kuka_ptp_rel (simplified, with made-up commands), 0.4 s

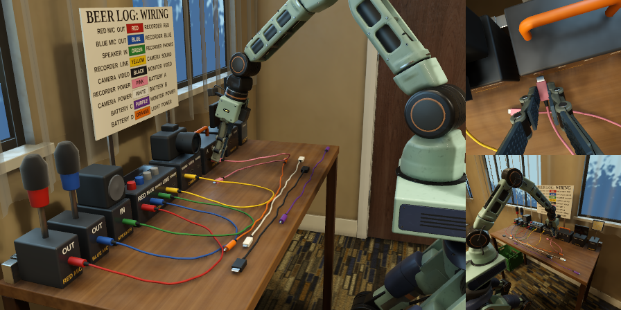R joints 22 33 8 98 2 30 -18, 610 -145 65, 33 0 -95, 0 -100 0, 16. Torso joints 280. Base. Camera 87 1077 480, 35 -89 -30, -93 -35 -3

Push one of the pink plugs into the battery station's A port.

PTP_REL {A1 -0.67, A2 1.43, A3 -0.28, A4 -2.43, A5 -0.28, A6 1.03, A7 0.57}
GRIP(0.0)
